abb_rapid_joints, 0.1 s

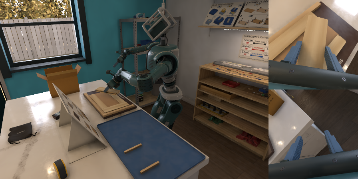R joints 85 98 -92 115 -95 36 25, 468 -431 130, 71 19 -67, 0 -96 -27, 54. L joints 81 61 -91 128 -131 53 51, 478 150 108, 61 -34 -71, -48 -88 1, 56. Torso joints 444. Base. Camera 297 1361 626, -2 -92 -40, -100 3 -3
T_ROB_R: MoveAbsJ [84.8,97.6,-92.1,114.6,-95.3,35.5,25.2], vmax, fine, tool0;
T_ROB_R: g_MoveTo 54.4;
T_ROB_L: MoveAbsJ [81.5,60.7,-90.8,127.8,-131.4,53.3,51.5], vmax, fine, tool0;
T_ROB_L: g_MoveTo 56.0;
Set_torso [444.1];
Set_base [0.0,0.0,0.0];

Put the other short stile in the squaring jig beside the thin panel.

T_ROB_R: MoveAbsJ [84.8,97.6,-92.1,114.5,-95.1,35.4,25.0], vmax, fine, tool0;
T_ROB_L: MoveAbsJ [79.7,51.1,-89.2,125.2,-138.9,64.2,65.8], vmax, fine, tool0;
T_ROB_L: g_MoveTo 46.0;
